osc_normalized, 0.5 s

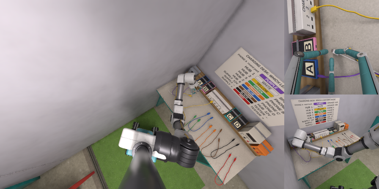R 603 -411 63, 6 -52 -85, -9 85 -52, 23, tips 0 -18 200, 15 9 199, -15 9 199. Base. Camera 31 7 1141, 35 9 -93, 24 -97 0

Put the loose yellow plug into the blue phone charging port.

[-0.136, 0.261, 0.166, -0.022, 0.009, -0.574, 0.73, 0.000, 0.000, 0.000, 0.000, 0.000, 0.000, 0.000, 0.000, 0.000, 0.000, 0.000, 0.000]
